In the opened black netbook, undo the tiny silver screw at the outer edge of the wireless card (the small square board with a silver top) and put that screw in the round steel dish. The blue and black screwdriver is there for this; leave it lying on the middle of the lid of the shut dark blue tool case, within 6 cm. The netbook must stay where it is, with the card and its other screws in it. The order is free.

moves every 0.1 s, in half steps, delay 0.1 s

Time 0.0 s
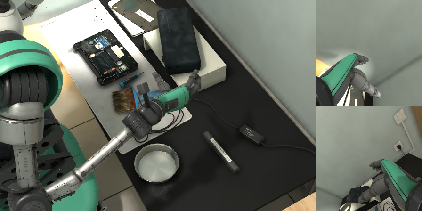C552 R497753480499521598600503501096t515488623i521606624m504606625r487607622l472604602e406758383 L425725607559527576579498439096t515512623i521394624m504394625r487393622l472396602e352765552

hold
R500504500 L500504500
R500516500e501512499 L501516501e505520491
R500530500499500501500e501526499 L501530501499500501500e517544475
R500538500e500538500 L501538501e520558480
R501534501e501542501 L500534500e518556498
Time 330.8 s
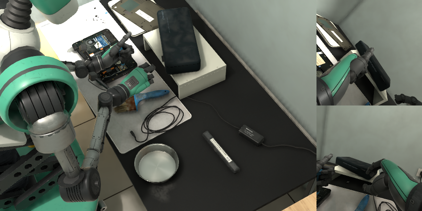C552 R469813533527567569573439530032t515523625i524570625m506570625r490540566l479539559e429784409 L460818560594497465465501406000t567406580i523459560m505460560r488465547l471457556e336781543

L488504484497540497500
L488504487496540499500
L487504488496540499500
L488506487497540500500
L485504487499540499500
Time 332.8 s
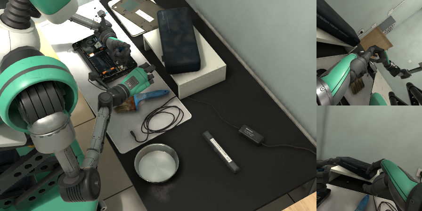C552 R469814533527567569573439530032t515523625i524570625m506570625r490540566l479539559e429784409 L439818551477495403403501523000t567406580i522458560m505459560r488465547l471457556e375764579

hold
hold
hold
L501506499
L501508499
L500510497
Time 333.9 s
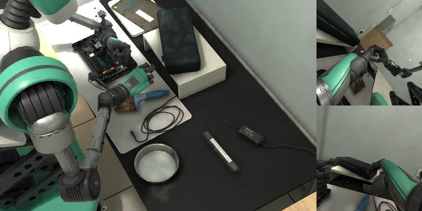C552 R469813533527567569573439530032t515523625i524570625m506570625r490540566l479539559e429784409 L441819551488497401401501512000t567406580i523458560m506459560r488465547l471457556e368764580

L517510499493458502500
L518510500493458502500
L516512501494458500500
L516512503494456500500
L517512505493456502500
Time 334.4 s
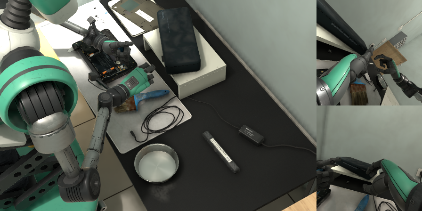C552 R469813533527567569573439530032t515523625i524570625m506570625r490540566l479539559e429784409 L447819550523498403403502477000t567406580i523458560m506459560r488465547l471457556e355764580

L517512508492456500500
L515514508493456499500
L513514509493456499500
L512514511493456499500
L512514511493456499500
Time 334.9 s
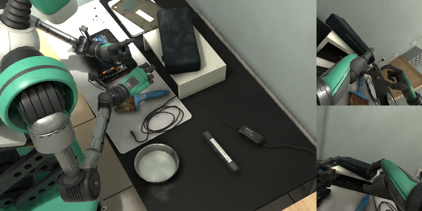C552 R469813533527567569573439530032t515523625i524570625m506570625r490540566l479539559e429784409 L453819553557498418418502443000t567406580i523458560m506460560r488465547l471457556e344767573

L512516513493456499500
L511516515494456497500
L508516515494456497500
L507516517494456497500
L507516517494456497500
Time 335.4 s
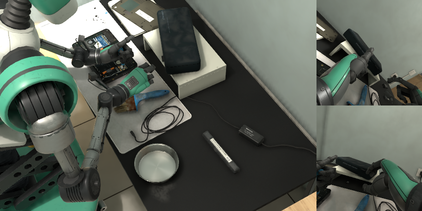C552 R469813533527567569573439530032t515523625i524570625m506570625r490540566l479539559e429784409 L458819557583498444444502417000t567406580i523459560m506460560r488464547l471457556e337776556

L507518519494454497500
L502518518496454496500
L501518517496456496500
L498518520494456495500
L497518521494456495500
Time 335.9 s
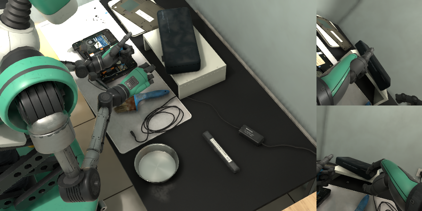C552 R469813533527567569573439530032t515523625i524570625m506570625r490540566l479539559e429784409 L462818562598498478478502402000t567406580i523459560m506460560r488464547l471457556e339784530

L496518513496468496500
L495518506496484496500
L495518503
L494518500497496495500
hold
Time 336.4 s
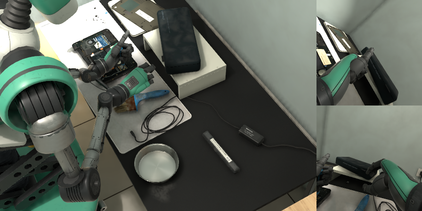C552 R469813533527567569573439530032t515523625i524570625m506570625r490540566l479539559e429784409 L462818565600498495495501400000t567406580i523459560m506460560r488464547l471457556e343785521

hold
L494514495497510495500
L491508489495526493500
L489506485495536493500
L491504484497538495500
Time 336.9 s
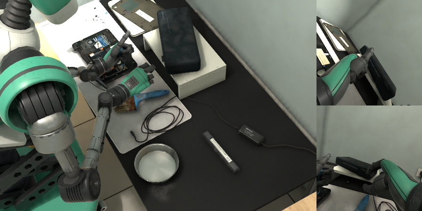C552 R469814533527567569573439530032t515523625i524570625m506570625r490540566l479539559e429784409 L461818563598498483483501401000t567406580i523459560m506460560r488464547l471457556e338783532

L492504482498540496500
L491504484497540497500
L489504485497540497500
L488502487497540497500
L486504485497540497500
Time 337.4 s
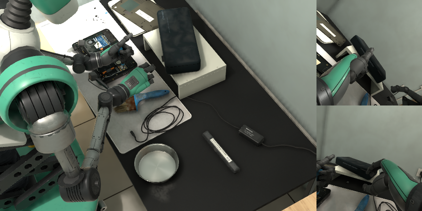C552 R469813533527567569573439530032t515523625i524570625m506570625r490540566l479539559e429784409 L459818557586497449449501414000t567406580i522459560m505460560r488464547l471457556e337775558

L487504488496540499500
L487504488497540500500
L487504488497542500500l500500499
L482502490497542497500
L481502491497542497500
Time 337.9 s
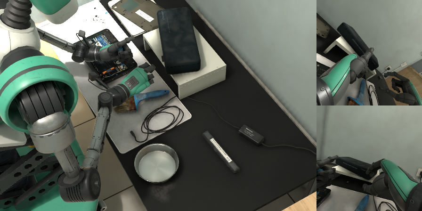C552 R469813533527567569573439530032t515523625i524570625m506570625r490540566l479539559e429784409 L454818553561497421421501438000t567406580i522459560m505460560r488465547l471457556e345767574

L482504490499542499500
L483504492497542500500
L484502494497540500500
L483502495497540500500
L483502495497542500500
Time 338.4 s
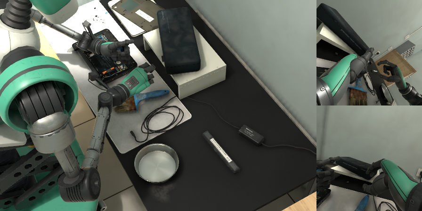C552 R469813533527567569573439530032t515523625i524570625m506570625r490540566l479539559e429784409 L448818551529496404404501471000t567406580i522459560m505460560r488465547l471457556e355763580

L480504495499542499500
L480504498499542499500
L482502500497542500500
L483502501497542500500
L482502502497542500500
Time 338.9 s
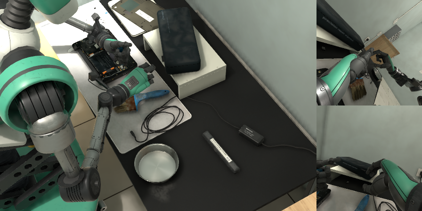C552 R469813533527567569573439530032t515523625i524570625m506570625r490540566l479539559e429784409 L442818551492496400400501508000t567406580i522459560m505459560r488465547l471457556e369764580

L487502502497530500500
L494502500497514500500
hold
L500502497
hold
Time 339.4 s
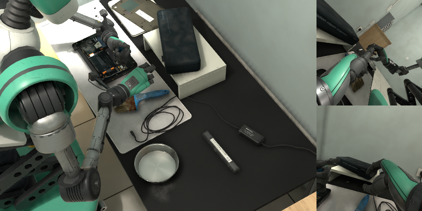C552 R469813533527567569573439530032t515523625i524570625m506570625r490540566l479539559e429784409 L439818552475496403403501525000t567406580i522459560m505459560r488465547l471457556e375764579

L500506497
L500508497
L500510497
L500512497
L505512497496488502500
